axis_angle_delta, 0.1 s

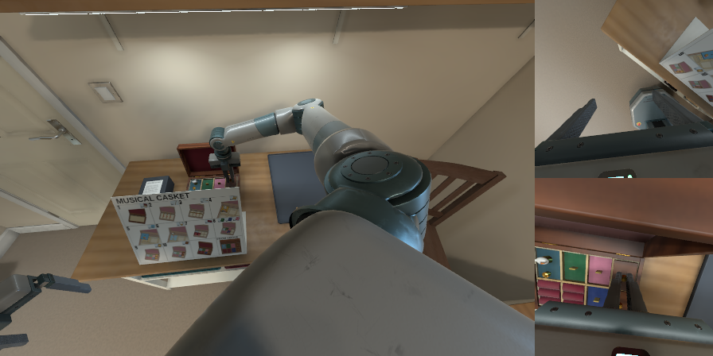R 591 -355 61, 0 0 -100, -70 -72 0, 12. L 529 288 190, 0 0 -100, 0 -100 0, 128. Base. Head -50 52. Camera 105 -60 769, 39 -47 -79, -77 -64 0

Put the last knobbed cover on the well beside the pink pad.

right position: 0.0 0.1 -0.6; gripper: 0.0
left position: 0.0 0.0 0.0; rotation: -0.71 -0.70 -0.06 0.1
base: 0.0 0.0 0.0
